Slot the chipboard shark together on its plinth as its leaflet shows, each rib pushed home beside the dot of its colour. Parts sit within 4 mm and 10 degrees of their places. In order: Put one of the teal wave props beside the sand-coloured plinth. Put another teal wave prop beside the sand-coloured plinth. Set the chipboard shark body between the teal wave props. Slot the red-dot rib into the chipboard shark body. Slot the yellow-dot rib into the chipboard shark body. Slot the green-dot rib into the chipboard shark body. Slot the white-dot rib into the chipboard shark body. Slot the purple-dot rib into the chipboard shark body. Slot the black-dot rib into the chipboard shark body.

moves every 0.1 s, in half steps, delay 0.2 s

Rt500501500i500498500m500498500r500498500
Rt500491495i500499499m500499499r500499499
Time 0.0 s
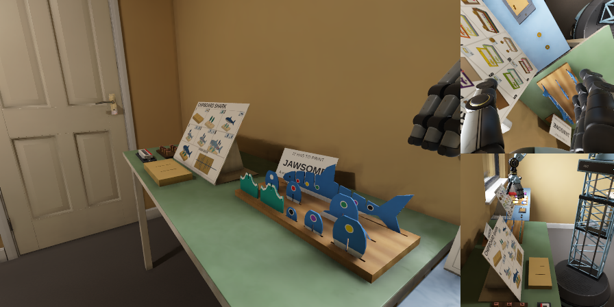C514 R588515319500600500401500515152t500408676i530590678m500590678r470590678e525362270

Rt500507503i500486505m500486505r500486505
Rt500521508i500486504m500486504r500486504
Rt500521508i500486504m500486504r500486504
Rt500521507i500486503m500486503r500486503
Rt500520505i500486503m500486503r500486503
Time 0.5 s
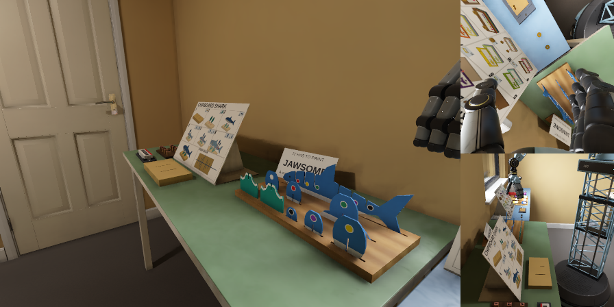C514 R588515319500600500401500515144t500412678i530580681m500580681r470580681e525362270

Rt500517504i500486502m500486502r500486502
Rt500512502i500486502m500486502r500486502
Rt500508501i500486501m500486501r500486501
Rt500506500i500486500m500486500r500486500
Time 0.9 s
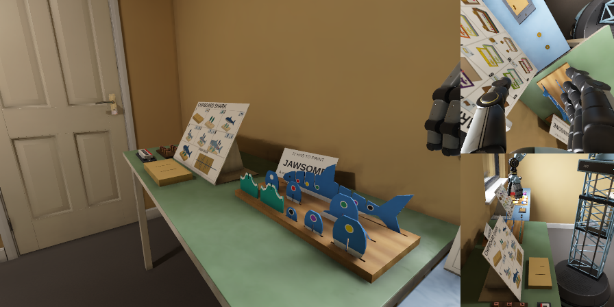C514 R588515319500600500401500515104t500436685i530563685m500563685r470563685e525362270

Rt500506500i500486500m500486500r500486500
Rt500507499i500486499m500486499r500486499
Rt500503499i500492499m500492499r500492499
R495492504t500537491i500469493m500469493r500469493
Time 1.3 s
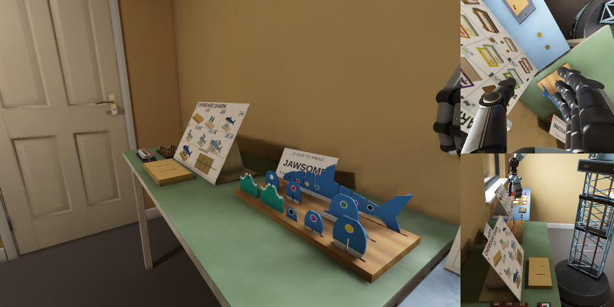C514 R588515319500600500401500515079t500444686i530546685m500546685r470546685e525362270

R489480510500498500500t500533493i500476494m500476494r500476494
R472486529500492500500t500526491i500485494m500485494r500485494
R451510548500486500500t500507494i500501497m500501497r500501497
R435534564500482500500t500497496i500508499m500508499r500508499
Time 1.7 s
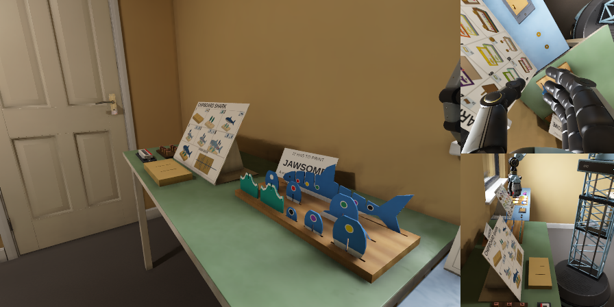C514 R587513320500600500401500515026t500470682i530519681m500519681r470519681e524360270

R423546577500476500500t500495499
R414550584500472500500
R411550585500470500500t500498500
R411552587500470500500
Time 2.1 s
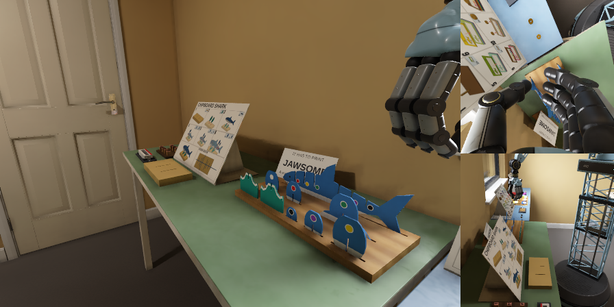C514 R574518333500600500400500501023t500476676i530522678m500522678r470522678e526359279

R413552585500470500500
R411552587500470500500
R411550587500468500500e509528596
R413552585498470501500e506532599
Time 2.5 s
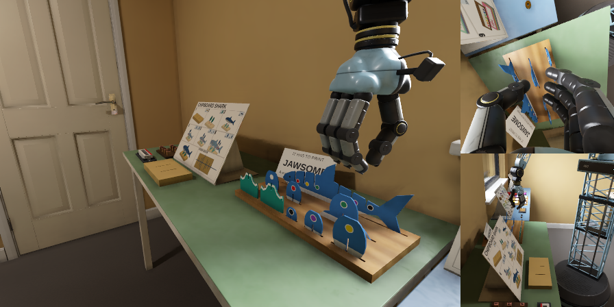C514 R555530351501600500402501479027t500474676i530524678m500524678r470524678e529361297

R414550582500472500500e501532601
R421546578500476500500e495530599
R432538567500480500500e493528585
R448530552500486500500e493524566
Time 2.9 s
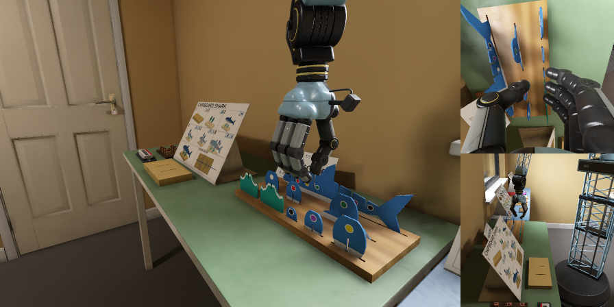C514 R537541369500600500409500458027t500474676i530524678m500524678r470524678e530367319

R462522536501490502500e495520546
R477512520500494500500e496510527
R490504508e499504509
Re500502500
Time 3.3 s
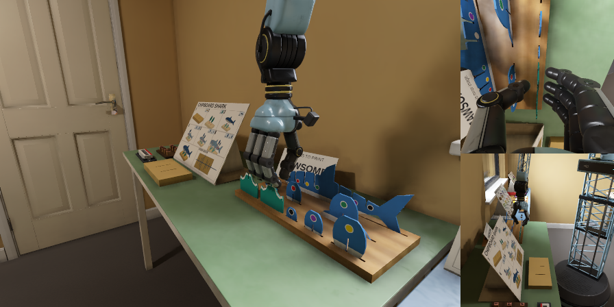C514 R525548380500600500414500448027t500474676i530524678m500524678r470524678e528373333

hold
Rt500501500
R501510502t500504500i500496500m500496500r500496500
R499526503t500505500i500495500m500495500r500495500
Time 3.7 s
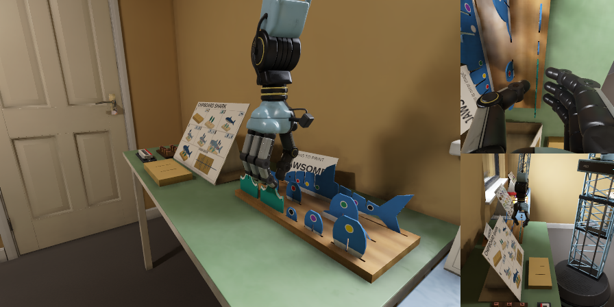C514 R524548381500600500415500447027t500474676i530524678m500524678r470524678e528373335

R498540501t500505500i500495500m500495500r500495500
R498548501t500505500i500495500m500495500r500495500
R498544501t500505500i500495500m500495500r500495500
R498536501t500505500i500495500m500495500r500495500
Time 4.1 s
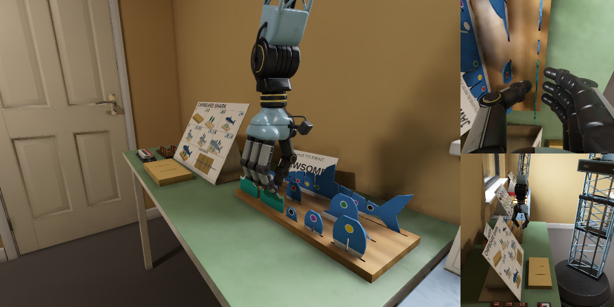C514 R523553382500600500415500447018t500478676i530520678m500520678r470520678e529378336

R500522500502500499500t500505500i500495500m500495500r500495500
Rt500505500i500495500m500495500r500495500
R500500500t500505500i500495500m500495500r500495500
Rt500505500i500495500m500495500r500495500
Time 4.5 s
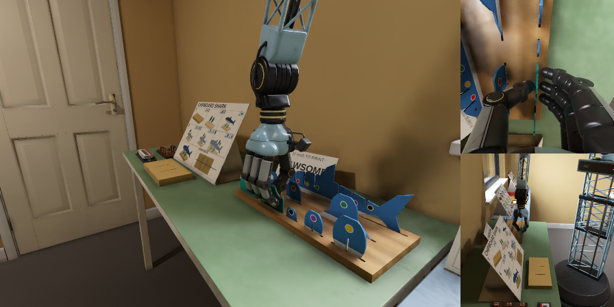C514 R523561382500600500415500447007t500483676i530514678m500514678r470514678e529385338

Rt500501500i500498500m500498500r500498500
Rt500508496i500496498m500496498r500496498
Rt500516492i500492496m500492496r500492496
Rt500521489i500490495m500490495r500490495
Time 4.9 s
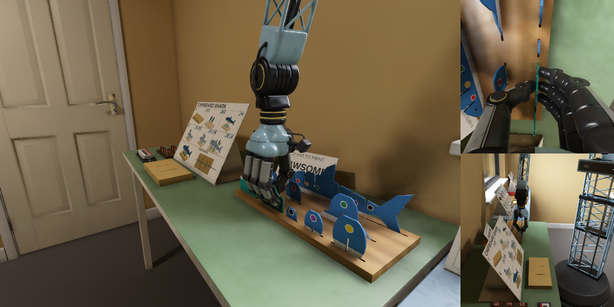C514 R523561382500600500415501447000t500486677i530510679m500510679r470510679e529385338

R502498499497500503500
R504492501492500509500t500520490i500489496m500489496r500489496e501504497
R503478503493500511500e501490491
R499464503e499472490
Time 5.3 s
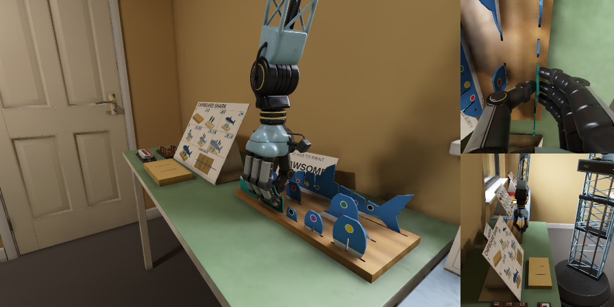C514 R523561382499600500415499447000t500488675i530509678m500509678r470509678e529385338

R498444501499496503500e497452484
R496424501501492502500
R478420522500480500500
R448432547500464500500
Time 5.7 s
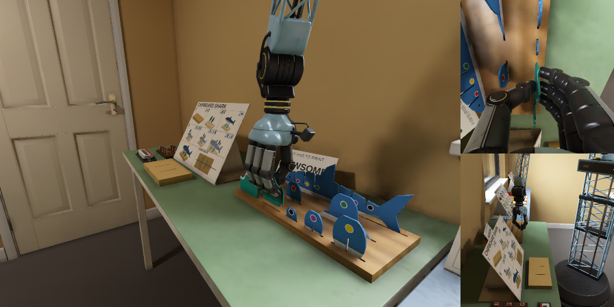C514 R523554382495600496416494446000t500489675i530509678m500509678r470509678e529379336

R421460573498452501500
R412490583498448501500
R411510585500444500500
R410516583501442502500
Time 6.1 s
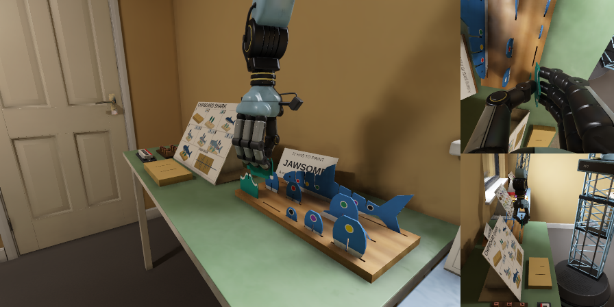C514 R514540391496600496430494428000t500489675i530509678m500509678r470509678e525368341

R409516581501442502500
R413516580500444500500e464530582
R415516580500444500500e463534578
R415516580500442500500e462534574
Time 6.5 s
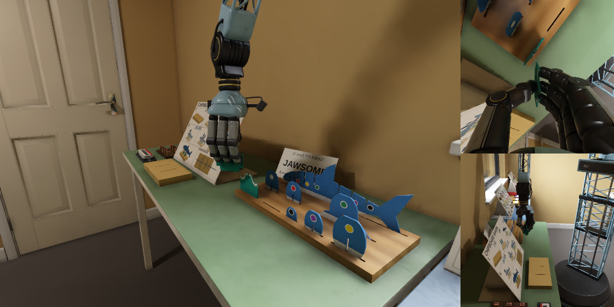C514 R495542408497600494466493406000t500489675i530509678m500509678r470509678e518373360

R417516579502442499500
R416516577502442499500
R414516578502442499500
R415516580504442501500
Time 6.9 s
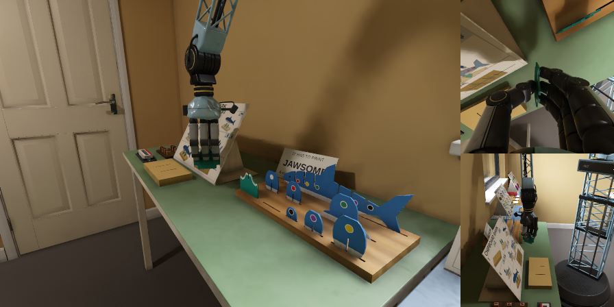C514 R477546425500600493508493401000t500489675i530509678m500509678r470509678e510380376

R415516580510454503500
R413518580515468508500
R413518580518484511500
R413516578518494511500e472540531
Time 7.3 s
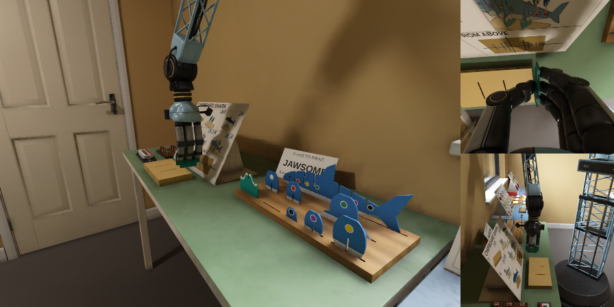C514 R458550442502600497546496411000t500489675i530509678m500509678r470509678e499387390

R421514573518500509500e472536529
R432514561515502508500e471526527
R449508549511502507500
R464506536508502506500
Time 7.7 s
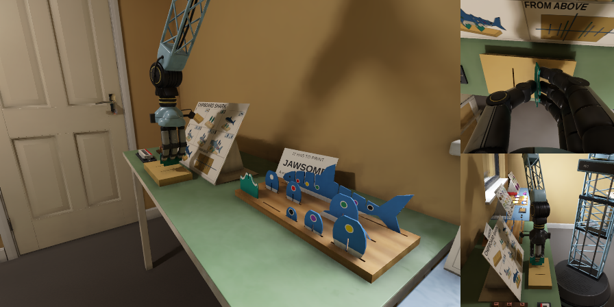C514 R440553458495600508553510416000t500489675i530509678m500509678r470509678e492395398

R482504521
R492502507
hold
hold
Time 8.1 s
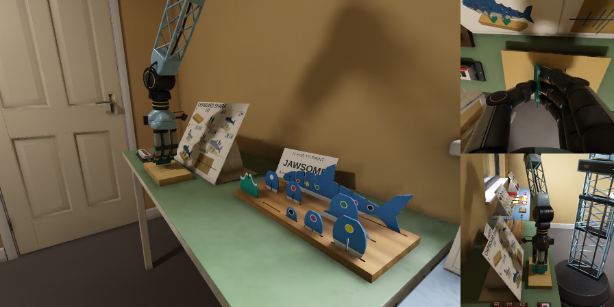C514 R432555466492599513552516416000t500489675i530509678m500509678r470509678e488398402

R500498500
R499502503500498500500
R497506505497498499500
R499508503495500497500
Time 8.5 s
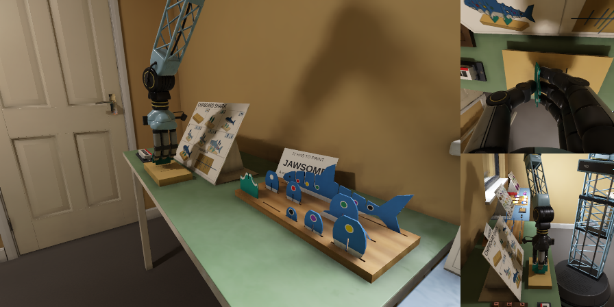C514 R431555467491599514552516416000t500489675i530509678m500509678r470509678e488398402

R499508503
R499506498
R501502497
R503502497
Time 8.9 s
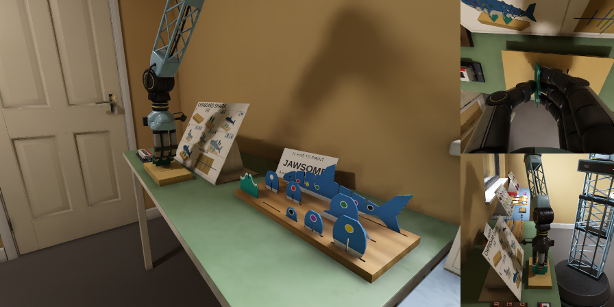C514 R431556467492599512552514416000t500489675i530509678m500509678r470509678e486400403

hold
R502502499497500499500
R499502503494500496500
R496502508489500491500
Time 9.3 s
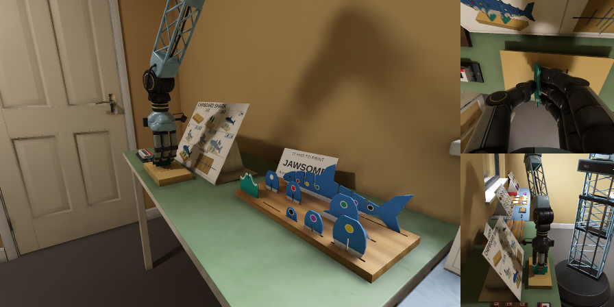C514 R431557467492599512552514416000t500489675i530509678m500509678r470509678e486400403

R494502513482500489500t500519491i500489494m500489494r500489494
R490502514479500488500
R492504513478500486500
R494506508481498487500
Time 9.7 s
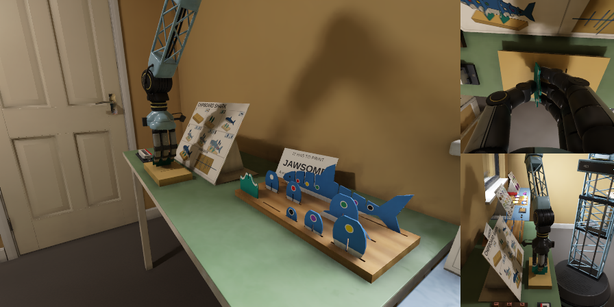C514 R431557468497600504553505415000t500489675i530509678m500509678r470509678e482401406

R496508506487498492500
R497506505492500494500
R499504503
R500504500
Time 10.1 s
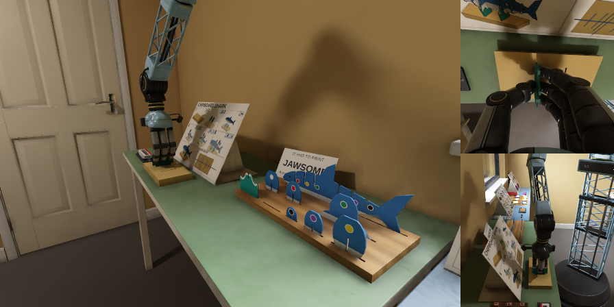C514 R430558469505599491553490416000t500489675i530509677m500509677r470509677e474406411

hold
hold
Rt500518492i500489496m500489496r500490496
Rt500509496i500495498m500495498r500495498
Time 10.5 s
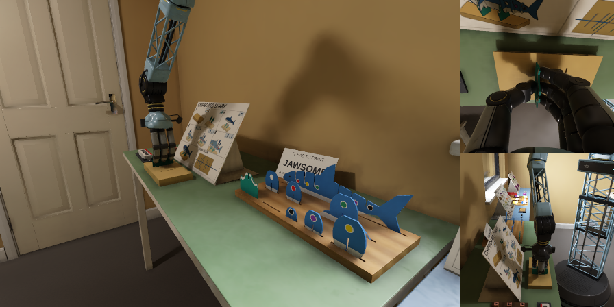C514 R430559470506599489553487416000t500489675i530509677m500509677r470509677e472407412

R500502500t500499500i500500499m500500499r500499500
Ri500500499m500501500r500501500
Ri500501500
Rt500500499m500501500r500501500
Rt500499500i500501500m500501500r500501500
